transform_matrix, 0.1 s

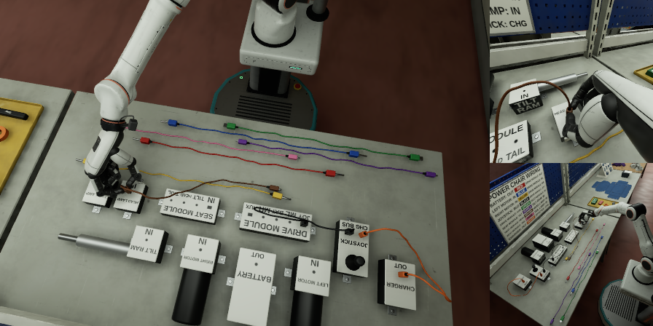R 770 -341 910, 37 40 -84, 75 -66 2, 1, tips 24 50 155, 26 80 156, 9 64 89, -15 60 80, -31 60 72. Base. Camera 968 47 1790, -37 -6 -93, -18 98 1
matrix: 0.545 0.750 0.375 0.770 0.634 -0.661 0.402 -0.341 0.549 0.018 -0.835 0.910; gripper: 0.001; thumb: 0.024 0.050 0.155; index: 0.026 0.080 0.156; middle: 0.009 0.064 0.089; ring: -0.015 0.060 0.080; little: -0.031 0.060 0.072
base: 0.000 0.000 0.000

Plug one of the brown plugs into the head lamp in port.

matrix: 0.544 0.750 0.375 0.771 0.634 -0.661 0.401 -0.341 0.549 0.019 -0.836 0.904; gripper: 0.000; thumb: 0.027 0.067 0.147; index: 0.029 0.065 0.148; middle: 0.009 0.064 0.090; little: -0.030 0.059 0.072
